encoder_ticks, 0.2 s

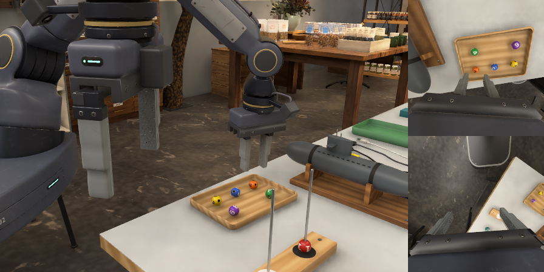R joints -15 20 -3 98 -20 68 21, 444 -179 240, 0 0 -100, 0 100 0, 110. L joints -20 53 -39 85 9 49 119, 529 249 65, -4 5 -100, -77 -64 0, 34. Torso joints 523. Camera 605 -528 396, -22 92 -33, 97 23 0
1878,2276,2016,3164,1818,2817,2287,110,1816,2648,1609,3021,2152,2611,3401,34,523

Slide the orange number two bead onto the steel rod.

1878,2276,2016,3165,1818,2817,2287,110,1812,2652,1605,3024,2151,2604,3406,34,523
